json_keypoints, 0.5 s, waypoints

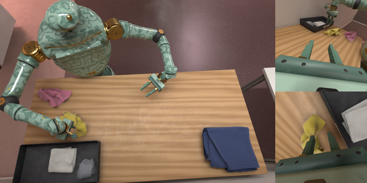R 541 -217 118, 1 0 -100, 80 -61 0, 38. L 485 292 198, 26 -94 -22, -96 -27 0, 45. Base. Camera 798 130 1108, -34 13 -93, 35 94 0
{"right": {"points": [540.6, -217.4, 238.2, 518.2, -199.8, 118.1, 564.4, -234.9, 118.3]}, "left": {"points": [453.0, 405.1, 223.7, 453.5, 283.5, 197.7, 515.8, 301.0, 197.9]}, "base": [0.0, 0.0, 0.000]}

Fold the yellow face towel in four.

{"right": {"points": [561.1, -217.2, 135.5, 534.5, -196.1, 16.8, 580.5, -231.2, 14.4]}, "left": {"points": [453.0, 405.0, 223.7, 453.5, 283.5, 197.7, 515.8, 300.9, 197.8]}}
